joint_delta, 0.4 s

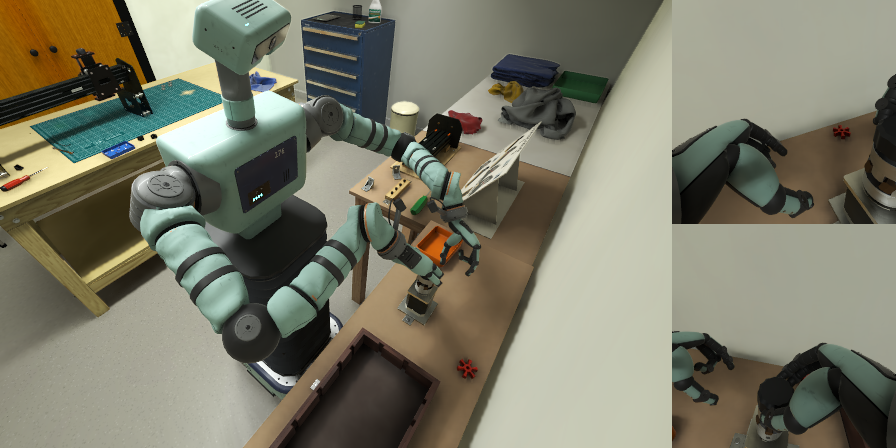R joints 73 27 -63 108 58 -96 146, 497 83 1009, 14 55 -82, 97 -25 0, 34, tips 11 16 105, 17 62 105, 3 62 105. L joints 38 55 -30 110 70 -64 82, 537 175 961, 5 -57 -82, -100 -9 0, 33, tips 13 -8 104, 13 -70 105, 5 -37 62. Torso joints 268. Base. Camera 609 -384 1577, -45 56 -69, 79 62 -1

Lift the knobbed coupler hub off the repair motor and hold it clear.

R513503513504523485501485t505532489i500479494m501489496 L500499500498500501499499t500500500i500500500m500500500 B500500500
